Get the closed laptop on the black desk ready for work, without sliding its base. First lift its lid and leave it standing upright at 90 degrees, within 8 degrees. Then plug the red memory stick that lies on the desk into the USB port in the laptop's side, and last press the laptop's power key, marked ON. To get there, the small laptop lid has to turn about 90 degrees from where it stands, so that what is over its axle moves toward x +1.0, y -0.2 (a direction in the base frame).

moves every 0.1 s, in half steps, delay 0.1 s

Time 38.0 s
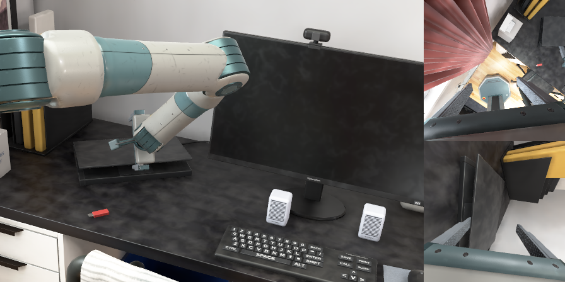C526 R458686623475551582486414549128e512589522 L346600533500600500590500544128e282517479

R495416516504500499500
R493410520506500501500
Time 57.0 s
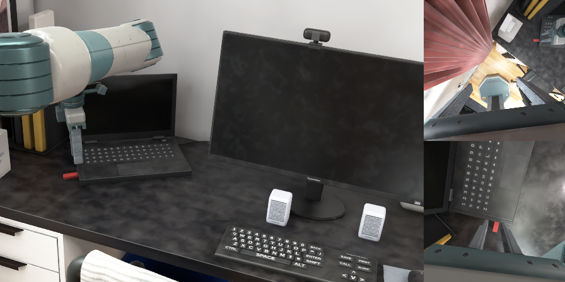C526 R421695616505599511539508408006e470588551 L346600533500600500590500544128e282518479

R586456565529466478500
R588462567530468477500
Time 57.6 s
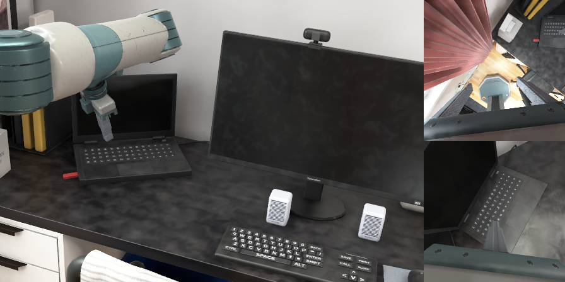C526 R442687632516592536565518426000e478584548 L346600533500600500590500544128e282517479

R590478570527470470500e509502496
R590480570526472468500e503504498
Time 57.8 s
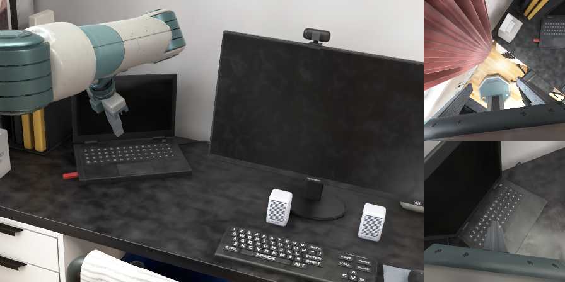C526 R449685638519588544572518433000e480584547 L346600533500600500590500544128e282517479

R588482571526472468500
R587482572525474466500
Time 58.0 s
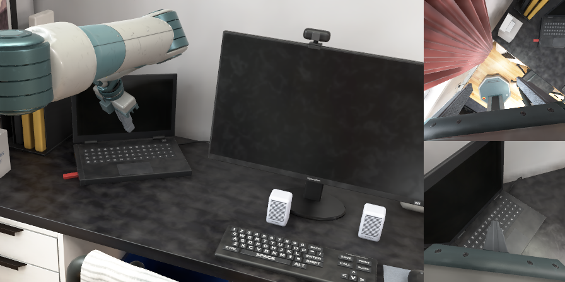C526 R457684644523582552579516440000e480584547 L346600533500600500590500544128e282517479

R584486572524474465500
R581488572524476465500
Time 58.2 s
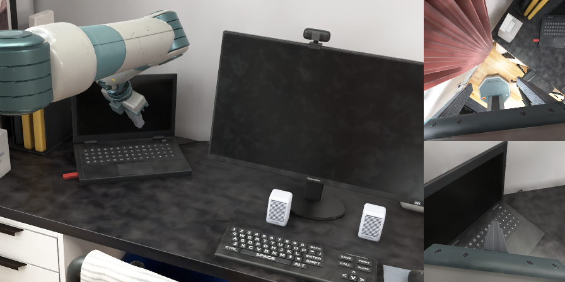C526 R464683650526576559584512447000e480585547 L346600533500600500590500544128e282517479

R573492568522478466500
R563494560518482471500e466536511
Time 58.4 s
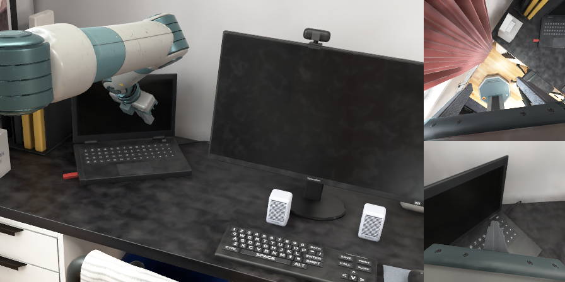C526 R470682657529570566589507454000e479588547 L346600533500600500590500544128e282517479

R548498551513488480500
R534500542
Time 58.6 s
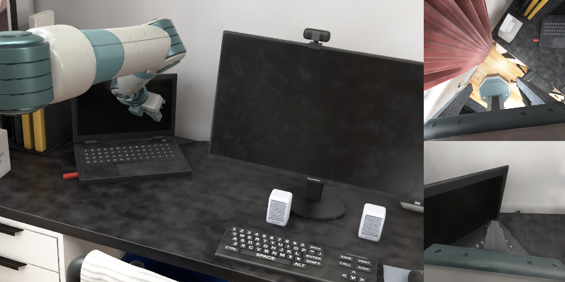C526 R475682662530564570591502459000e477590548 L346600533500600500590500544128e282517479

R520500527
hold
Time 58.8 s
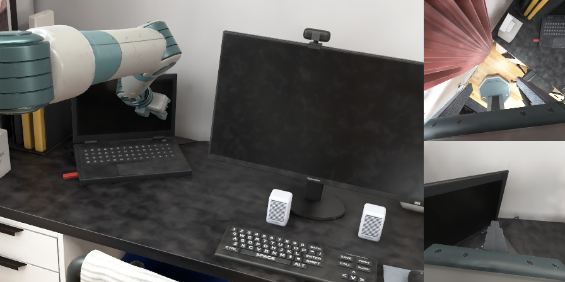C526 R478683665531562572592500460000e474592548 L346600533500600500590500544128e282517479

R501496502502500499500
hold
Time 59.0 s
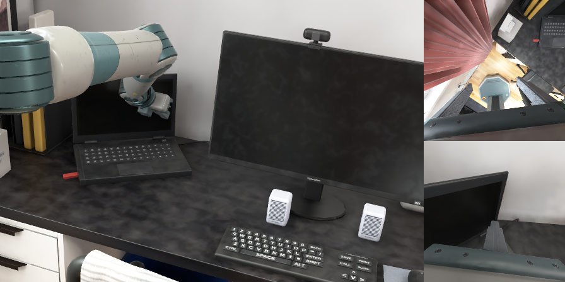C526 R479683667531562572592500461000e474593548 L346600533500600500590500544128e282517479

R499496496
hold
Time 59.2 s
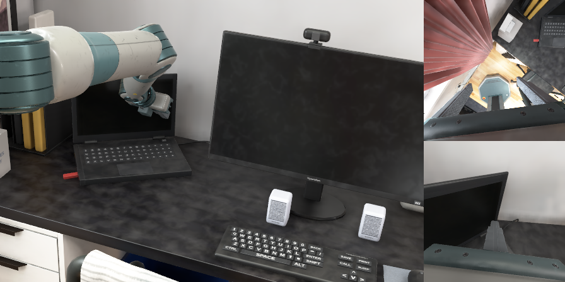C526 R479683667531562572592500461000e473593548 L346600533500600500590500544128e282517479

R499500496e490510503 L499504496e502510503
R499514496e490522503 L499516496e502522503
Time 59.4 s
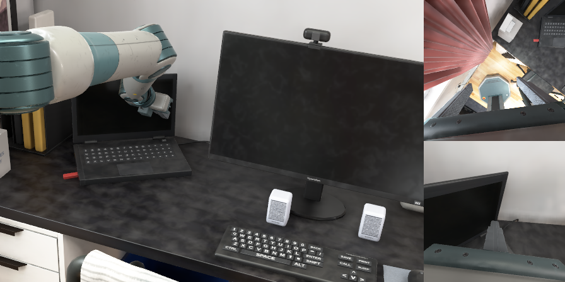C526 R479683667531562572592500460000e473593548 L346600533500600500590500544128e282517479

R499532496e490542503 L499534496e502540503
R499550496e488560504 L499552498e502556506
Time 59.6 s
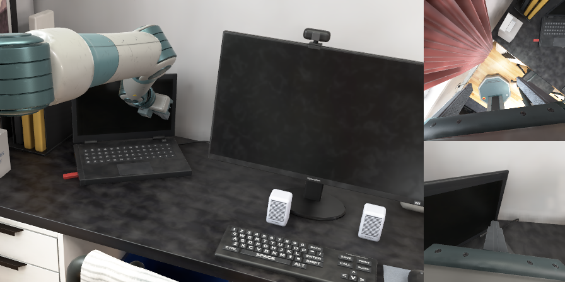C526 R479685667531562572592500460000e473595549 L346602533500600500590500544128e282519479

R500564497e485572504 L499566498e502566509
R500562497e487570502 L499564498e502566506
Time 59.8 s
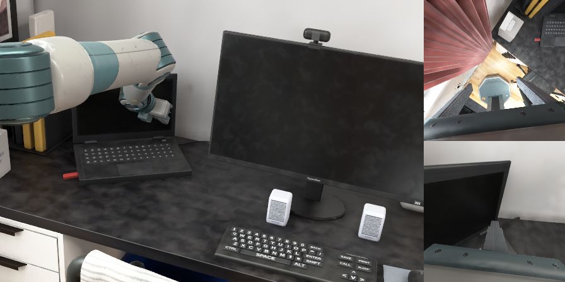C526 R479690667531562572592500460000e473600549 L346607533500600500590500544128e282524479

R499558496e490568503 L499560496e501564504
R498548497e494560502 L499550496e502560503
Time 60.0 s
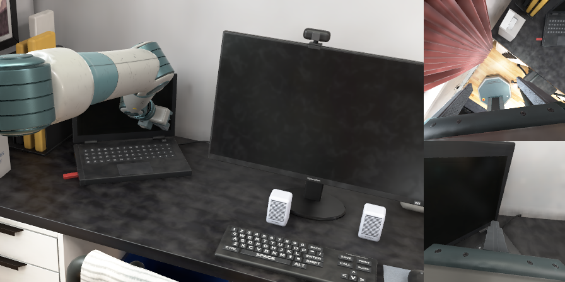C526 R479695667531562572592500460000e472605549 L346613533500600500590500544128e282529479

R498532494e498548501 L499536496e503550500
R499516496
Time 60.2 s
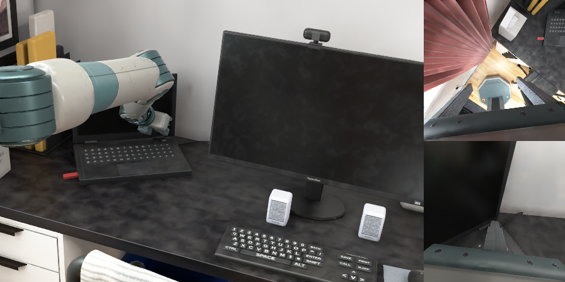C526 R479699667531562572592500460000e473609549 L346616533500600500590500544128e282533479

hold
hold
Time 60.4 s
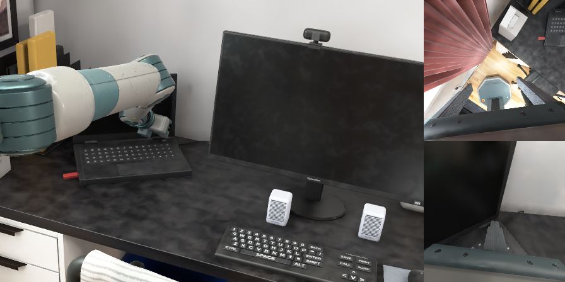C526 R479700667531562572592500460000e474610548 L346617533500600500590500544128e282535479

hold
hold
hold
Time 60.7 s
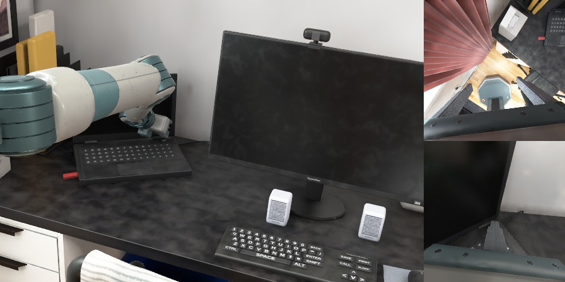C526 R479700667531562572592500460000e473610548 L346617533500600500590500544128e282535479

R502504503
R504508509
R506512511
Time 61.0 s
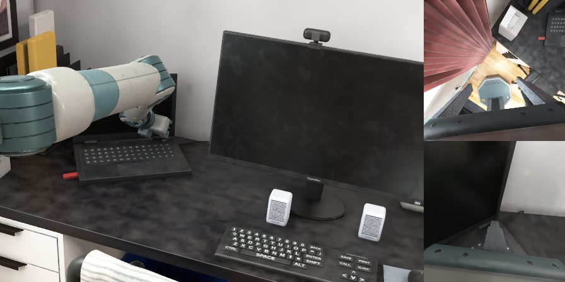C526 R479700667531562572592500460000e472611549 L346617533500600500590500544128e282535479

R504514509
R502512506
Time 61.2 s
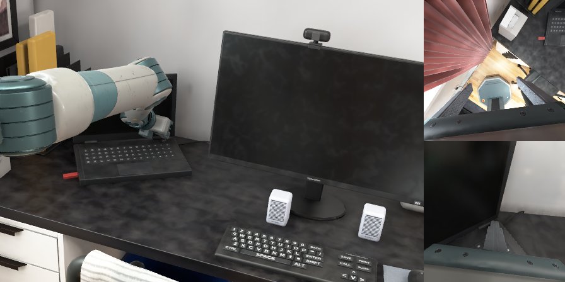C526 R480702669531562572592500460000e470613549 L346617533500600500590500544128e282535479

R503512500
R500512497
